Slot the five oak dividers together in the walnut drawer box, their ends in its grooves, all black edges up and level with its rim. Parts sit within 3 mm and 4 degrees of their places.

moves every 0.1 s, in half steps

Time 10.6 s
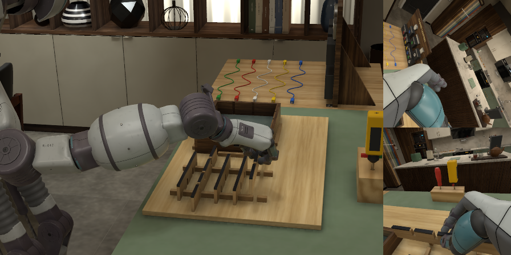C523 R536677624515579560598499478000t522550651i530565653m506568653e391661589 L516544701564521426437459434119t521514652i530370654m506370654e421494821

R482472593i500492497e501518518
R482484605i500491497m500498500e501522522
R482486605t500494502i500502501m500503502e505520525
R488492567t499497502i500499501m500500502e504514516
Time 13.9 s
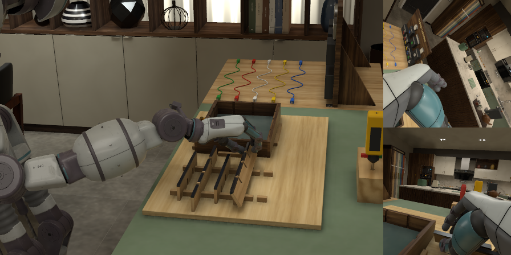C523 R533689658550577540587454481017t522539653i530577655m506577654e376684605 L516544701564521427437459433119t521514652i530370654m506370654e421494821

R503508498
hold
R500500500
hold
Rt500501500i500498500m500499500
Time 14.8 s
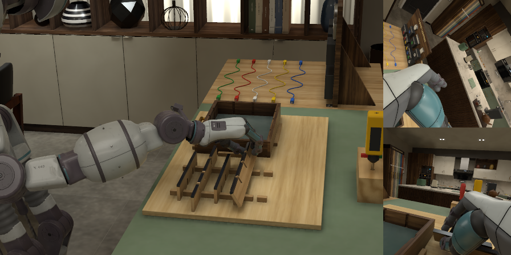C523 R533690657550577540586454480009t522543653i530571655m506573654e376684606 L516544701564521426437459434119t521514652i530370654m506370654e421494821

Rt500503500i500494500m500495500
Rt500499500i500499499m500495500
Rt500503499i500496498m500499499
Rt501512496i499492497m500498498
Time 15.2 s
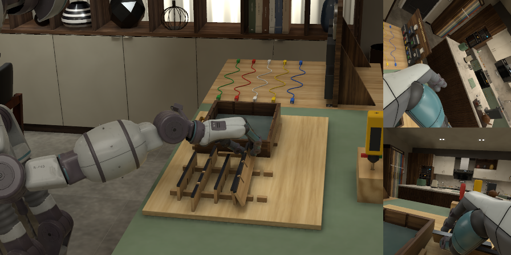C523 R533690657550577540586454480005t522542653i530568654m506569655e376684606 L516544701564521426437459434119t521514652i530370654m506370654e421494821

Rt502520493i499488495m500496497
Rt502521493i499487495m501494497
Ri500487495
R500500500501500502500
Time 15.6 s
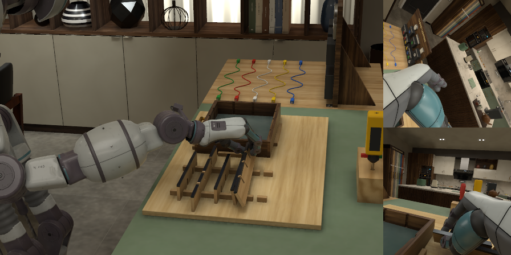C523 R533690657550577540586454480002t522545652i530567654m506569654e376684606 L516544701564521426437459434119t521514652i530370654m506370654e421494821

R504498500501500506500
R509496499502500511500
R514494497504500519500
R519494496505498525500
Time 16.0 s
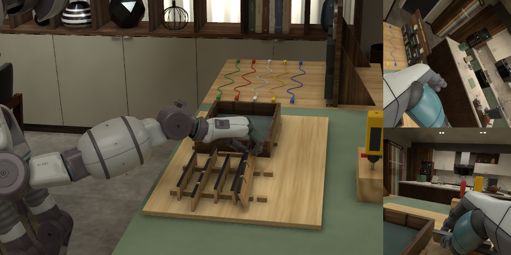C523 R535690657544580541590461479002t522545653i530567655m506569654e380681604 L516544701564521427437459433119t521514652i530370654m506370654e421494821

R520492495504498528500
R520494495505500529500
R522496494505500529500
R520498495504500528500
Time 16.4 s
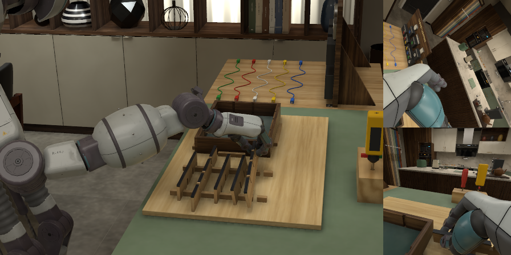C523 R538689656526585545596482479002t522545653i530567655m506569654e391673602 L516544701564521427438459433119t521514652i530370654m506370654e421494821

R520498495505500525500
R519502496506500522500
R514504497502500515500
R508504498501500509500
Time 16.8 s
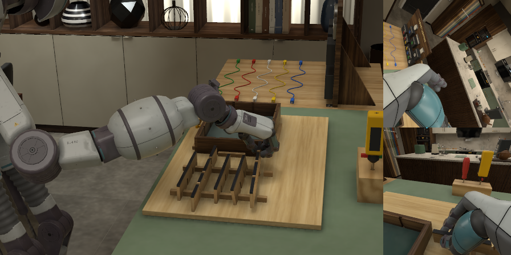C523 R542689656513587548598498478002t522545653i530567655m506569654e400667603 L516544701564521427438459433119t521514652i530370654m506370654e421494821

R503502498
hold
hold
hold
